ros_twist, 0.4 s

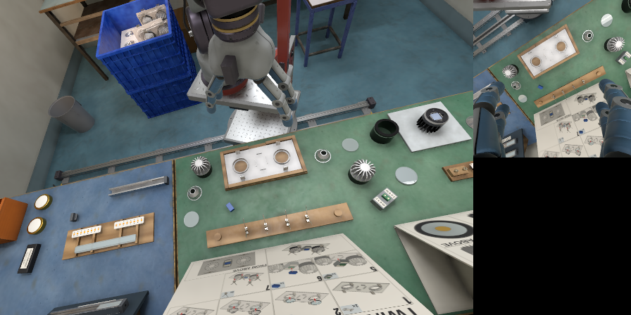R 583 217 338, 0 0 -100, 0 100 0, 126, tips 18 -74 147, 18 74 147, -18 74 147, -18 -74 147. Base. Camera 837 336 655, -40 -30 -87, -33 93 -17

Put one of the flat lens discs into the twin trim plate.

twist: {linear: {x: 0.000, y: 0.000, z: 0.000}, angular: {x: 0.00, y: 0.00, z: 0.00}}
gripper: {position: 0.126}
thumb: {thumb_x: 0.000, thumb_y: 0.000, thumb_z: 0.000}
index: {index_x: 0.000, index_y: 0.000, index_z: 0.000}
middle: {middle_x: 0.000, middle_y: 0.000, middle_z: 0.000}
ring: {ring_x: 0.000, ring_y: 0.000, ring_z: 0.000}
cmd_vel: {linear: {x: -0.148, y: 0.271}, angular: {z: -0.328}}
